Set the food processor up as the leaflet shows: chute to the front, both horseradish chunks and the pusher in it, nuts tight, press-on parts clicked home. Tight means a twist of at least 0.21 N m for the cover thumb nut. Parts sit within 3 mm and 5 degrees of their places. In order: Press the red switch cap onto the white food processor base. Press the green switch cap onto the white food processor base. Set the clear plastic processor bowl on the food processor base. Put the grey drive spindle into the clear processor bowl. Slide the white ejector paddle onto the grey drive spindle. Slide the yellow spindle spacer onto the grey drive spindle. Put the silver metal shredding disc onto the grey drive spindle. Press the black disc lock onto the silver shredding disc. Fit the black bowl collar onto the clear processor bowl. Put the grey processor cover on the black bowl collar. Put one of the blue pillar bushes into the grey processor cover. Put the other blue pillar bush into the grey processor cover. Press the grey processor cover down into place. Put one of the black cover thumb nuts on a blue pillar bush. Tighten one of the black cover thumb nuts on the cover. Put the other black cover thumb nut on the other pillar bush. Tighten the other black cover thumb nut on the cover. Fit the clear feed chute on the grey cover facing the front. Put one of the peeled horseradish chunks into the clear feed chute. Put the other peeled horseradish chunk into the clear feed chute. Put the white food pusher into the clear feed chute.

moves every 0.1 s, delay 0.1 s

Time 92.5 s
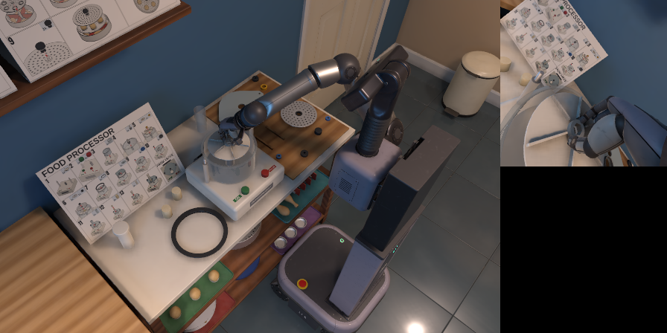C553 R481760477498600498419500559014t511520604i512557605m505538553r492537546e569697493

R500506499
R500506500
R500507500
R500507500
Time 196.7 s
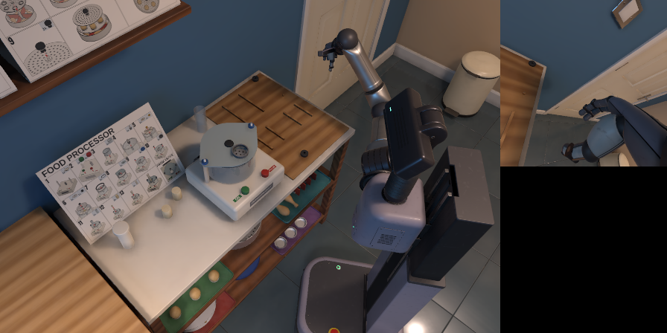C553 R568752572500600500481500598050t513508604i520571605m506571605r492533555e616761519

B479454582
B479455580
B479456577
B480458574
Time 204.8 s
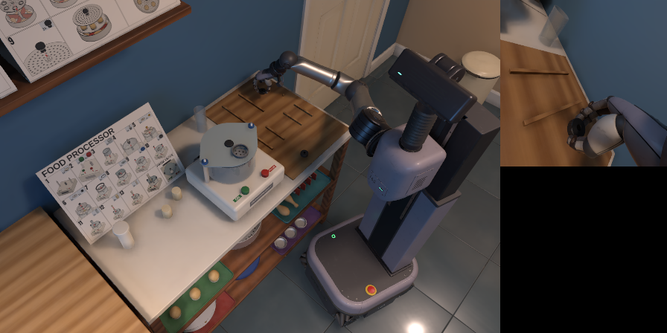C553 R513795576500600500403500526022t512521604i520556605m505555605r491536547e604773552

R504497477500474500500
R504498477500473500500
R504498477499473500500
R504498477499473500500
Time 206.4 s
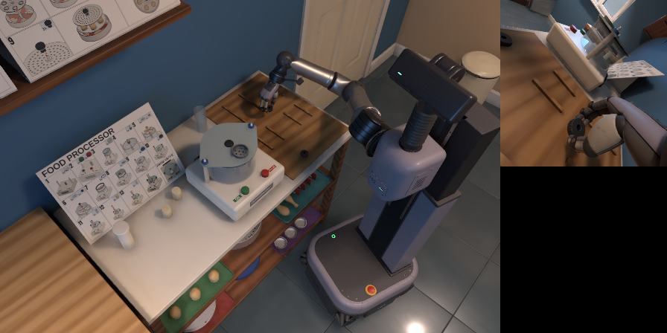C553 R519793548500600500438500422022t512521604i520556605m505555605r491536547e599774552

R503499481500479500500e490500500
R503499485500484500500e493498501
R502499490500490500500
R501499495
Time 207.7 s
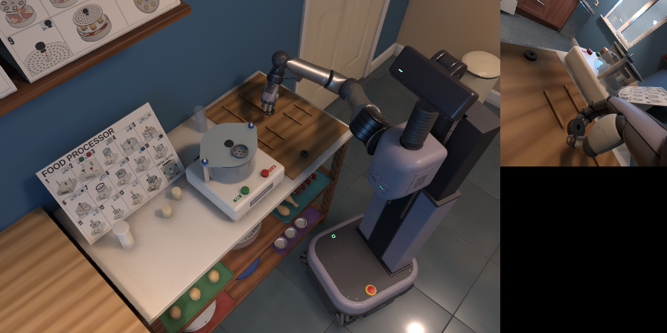C553 R520788544500600500453500412022t514521604i519556605m505555605r491536547e596769552

R500466499e498471500
R500466499e498470500
R500468499e499470500
R500470499e500470500
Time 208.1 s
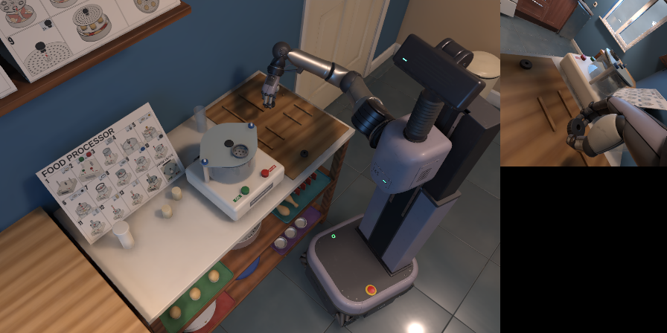C553 R520777544500600500453500412022t514521604i519556605m505555605r491536547e596760552

R500470499t501519494e500470500
R500470499e500470500
R500469499e500470500
R500469499e500470500
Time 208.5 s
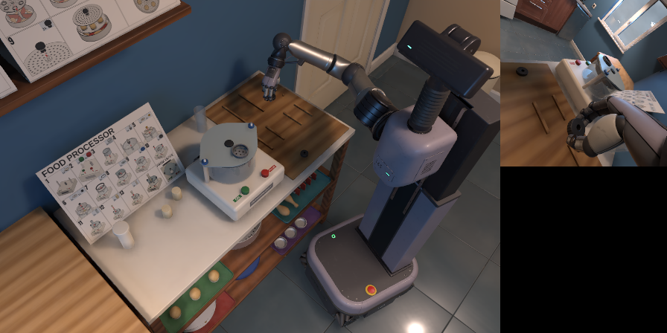C553 R520767544500600500453500412022t514521604i519556605m505555605r491536547e596750552

R500469499e500470500
R500470498e500470500
R500470498t500519494e500470500
R500469498e500470500
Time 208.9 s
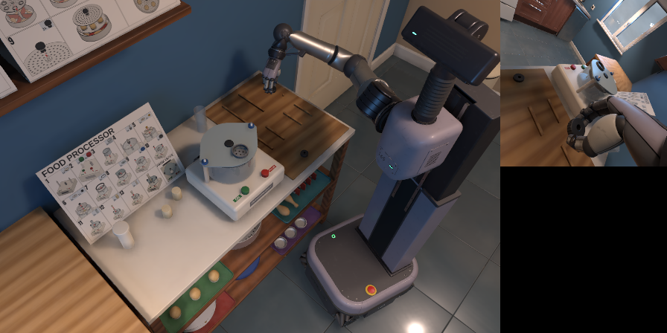C553 R520759544500600500453500412022t513521604i519556605m505555605r491536547e596741553

R500470499e500470500
R500470499e499470500
R500470499e500470500
R500470499e500470500
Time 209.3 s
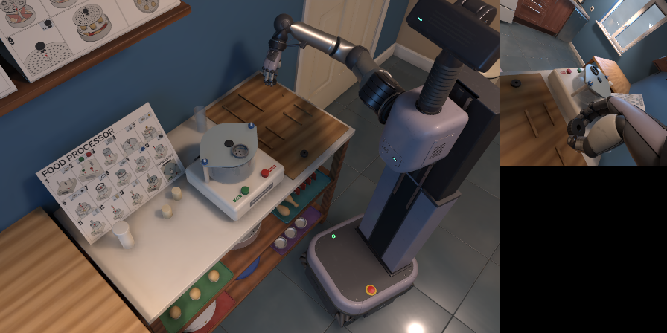C553 R520748544500600500453500412022t512521604i519556605m505555605r491536547e596731552

R500472499e500470500
R500475499e501471500
R500481499e501477500
R500487499e500484500
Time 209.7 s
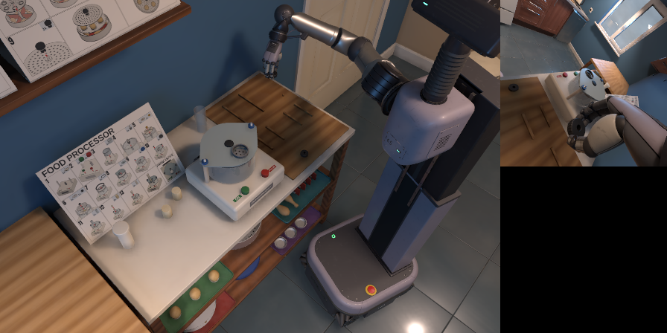C553 R520741544500600500453500412022t512521604i519556605m505555605r491536547e596722553

hold
hold
hold
hold
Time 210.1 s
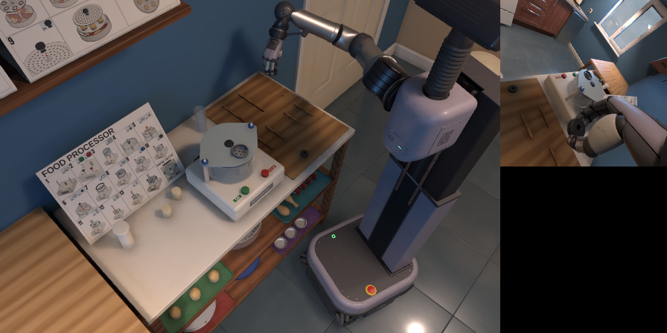C553 R520740544500600500453500412022t512521604i519556605m505555605r491536547e596720552

B501501500
B507505500
B518512499
B529520499
B538527499
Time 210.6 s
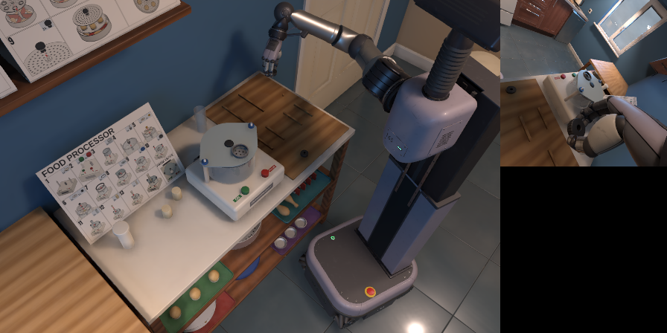C553 R518740540500600500452500412022t512521604i519556605m505555605r491536547e592720545

R498499495 B545532498
B550534498
B550534498
B548533498
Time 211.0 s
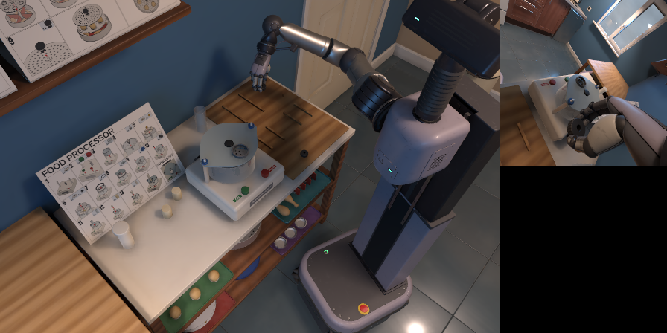C553 R504740515500600500452500412022t512521604i519556605m505555605r491536547e581720523

B542529498
B534523499
B524516499
B513509499
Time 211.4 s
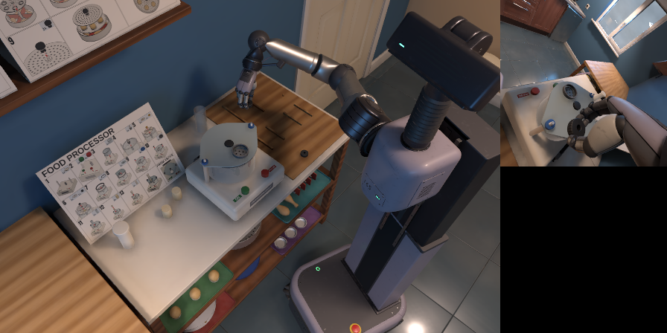C553 R496740500500600501452501412022t512521604i519556605m505555605r491536547e572720507

hold
hold
hold
hold
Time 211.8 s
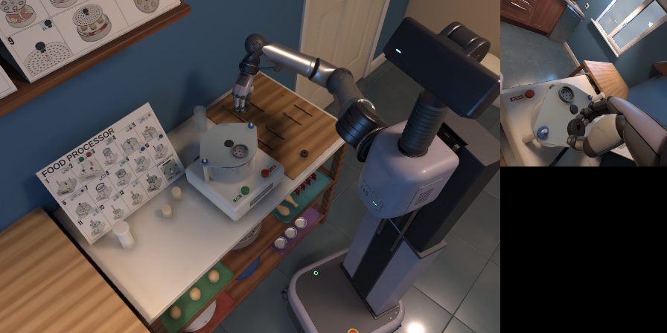C553 R495740499500600500452500413022t512521604i519556605m505555605r491536547e572720506

R499499497500500500500
hold
hold
R499500498500499500500
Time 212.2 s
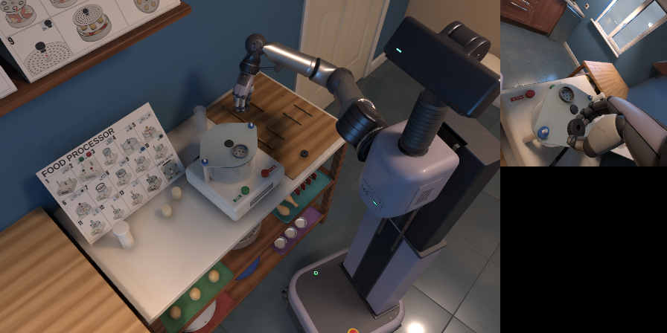C553 R495740499500600500452500413022t512521604i519556605m505555605r491536547e572720506

R494500491500495500500
R487501482500489500500
R479503472500483500500
R473504466500479500500
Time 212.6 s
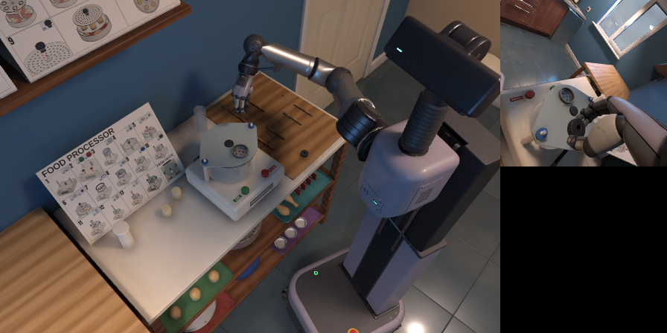C553 R493740496500600500458500409022t512521604i519556605m505555605r491536547e568719507

R470505462500477500500
R469505461500476500500
R469506460500475500500
R469506460500475501500
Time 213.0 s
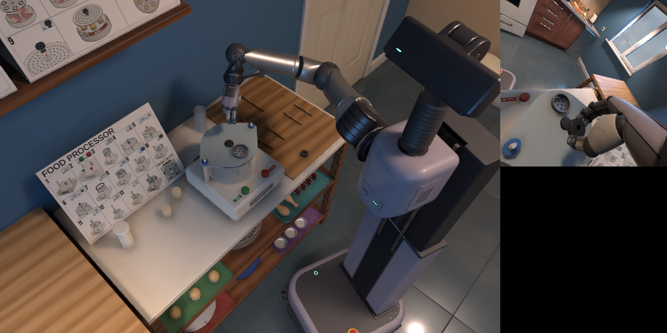C553 R483743483501600500485500401022t512521604i519556605m505555605r491536547e555712506

R469507460500475501500
R469507461500476501500
R469509461500476500500
R470510461500476500500
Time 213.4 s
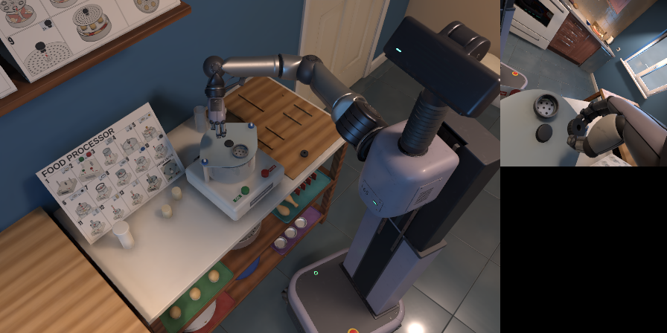C553 R473745470500600500513500401022t512521604i519556605m505555605r491536547e540702501

R471513463500476501500
R473516466500477501500
R480517473500480501500
R487517481500485501500
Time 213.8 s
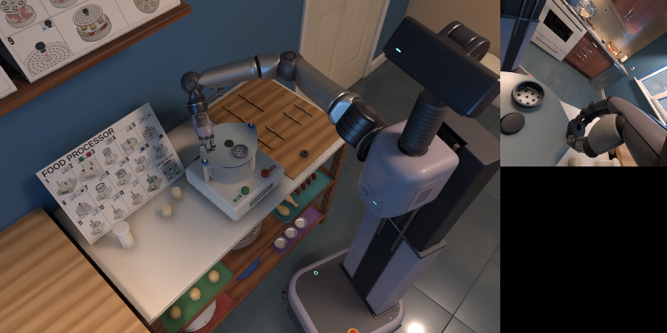C553 R464750460501600500537500407022t512521604i519556605m505555605r491536547e524693490

R493512489500491501500
hold
Rt500518494
hold
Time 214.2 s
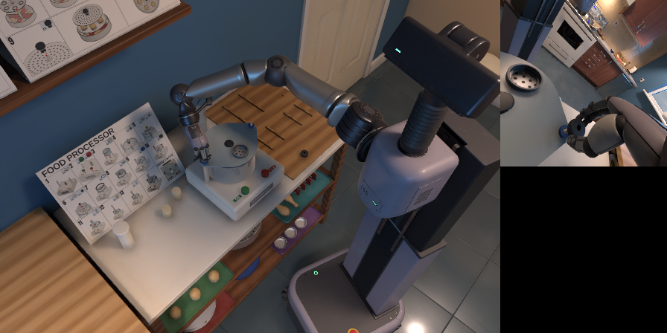C553 R462753457500600500544500410022t512521604i519556605m505555605r491536547e520693486

hold
hold
hold
hold
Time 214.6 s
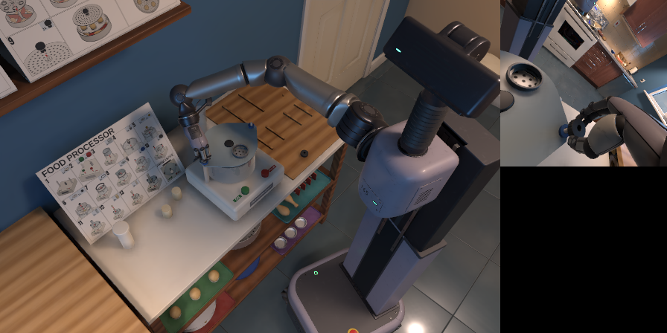C553 R462753457500600500544500410022t511521604i519556605m505555605r491536547e520693486

Rt502518495
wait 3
R502499500
hold
R502499500
R502499500
Rt503519495
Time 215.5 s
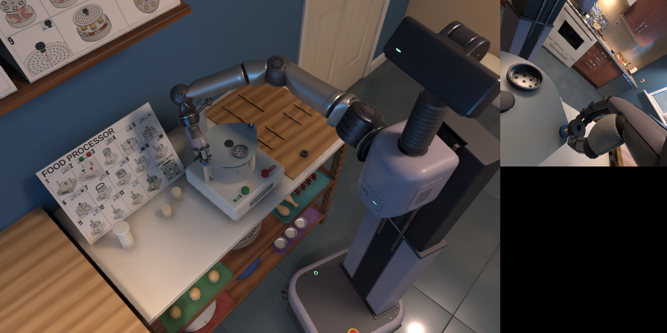C553 R462753457500600500544500410022t511521604i519556605m505555605r491536547e520693486

hold
hold
R501500499
R501502499500499500500
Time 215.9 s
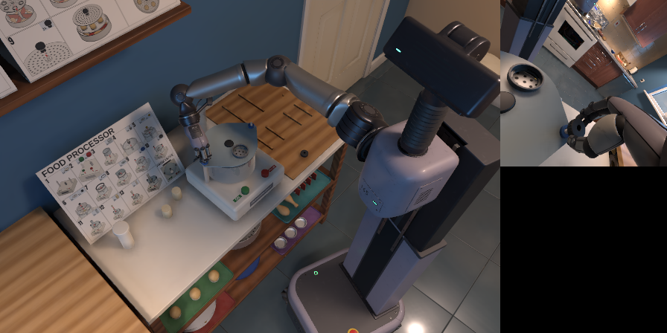C553 R463753457500600500544500410022t512521604i519556605m505555605r491536547e520693486

R502504499
R502504499
R502504499
R501503500
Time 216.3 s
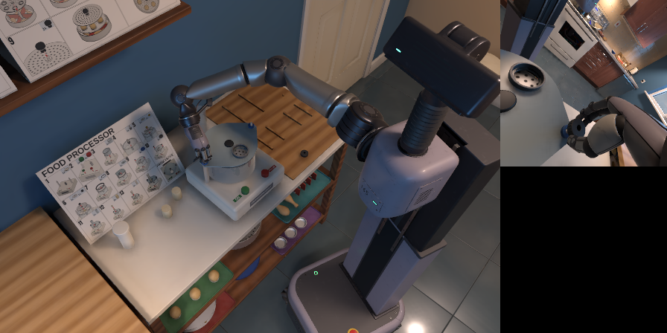C553 R463755457500600500545500411022t512521604i519556605m505555605r491536547e520693486

R501503500
R501502499
R501503499
R501504499
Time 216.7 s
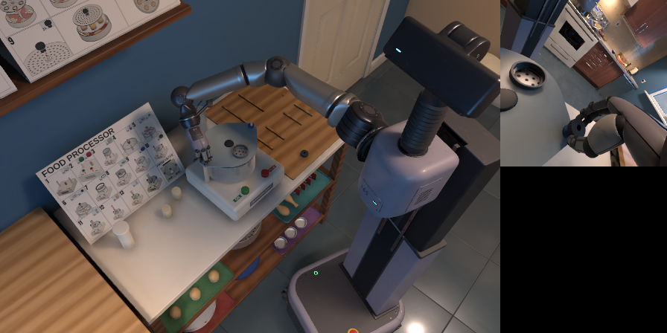C553 R463755457500600500545500411022t512521604i519556605m505555605r491536547e520693486

R501504500
hold
R501500500501500500500
hold
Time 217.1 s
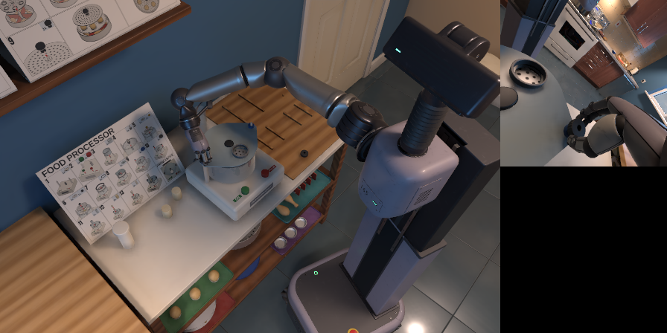C553 R463757457500600500545500411022t512521604i519556605m505555605r491536547e520694485

hold
hold
R501500500500508500500
R501500500500518500500
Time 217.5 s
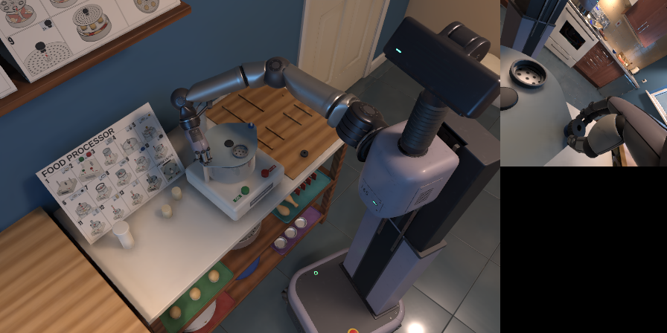C553 R463757457500600501542500409022t512521604i519556605m505555605r491536547e520694486

R501501500500535500500
R501501501500551500500
R502501501500562500500
R502501500500568500500
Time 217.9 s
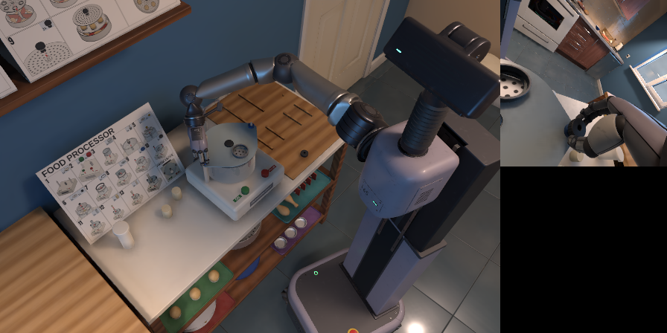C553 R463757457500600502499502400022t511521604i519557605m505556605r491536547e530697495

R501501500499569500500
R501501499499569501500t505517495m500489495
R501501500499567501500
R501501500499566501500
